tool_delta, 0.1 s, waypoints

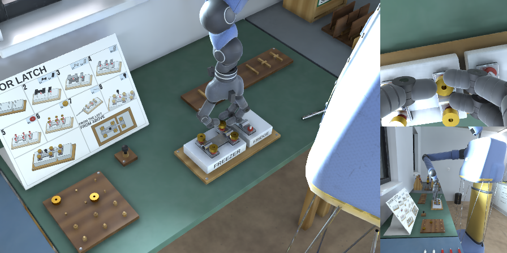R 101 1032 1050, -1 100 0, 91 1 42, 10, tips 0 -19 159, 15 9 160, -15 18 161. Base. Camera 1111, 1 71 71, 100 -1 0

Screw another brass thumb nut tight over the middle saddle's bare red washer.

R498500502500500593490t500506496i500498499m500493497 B500500500
